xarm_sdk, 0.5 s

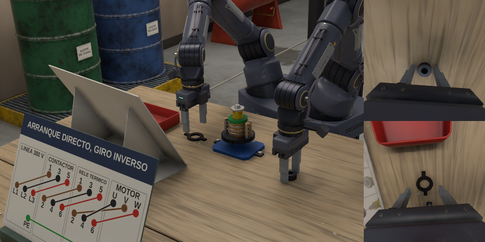R 511 -12 49, 0 0 -100, -98 -22 0, 72. L 482 358 15, 0 0 -100, 97 22 0, 50. Base. Camera 1456 1233 759, -53 -74 -41, -79 60 -6
right.set_servo_cartesian([511.5, -12.0, 49.2, -179.8, 0.1, -77.4])
right.set_gripper_position(559)
left.set_servo_cartesian([481.8, 358.0, 14.8, -180.0, 0.0, 103.0])
left.set_gripper_position(384)
base.move(0.0, 0.0, 0.0)

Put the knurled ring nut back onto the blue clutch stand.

right.set_servo_cartesian([510.6, -13.4, 44.5, -180.1, 0.0, -77.4])
left.set_servo_cartesian([481.8, 358.0, 14.8, -180.1, 0.0, 103.0])
base.move(0.0, -0.1, 0.0)
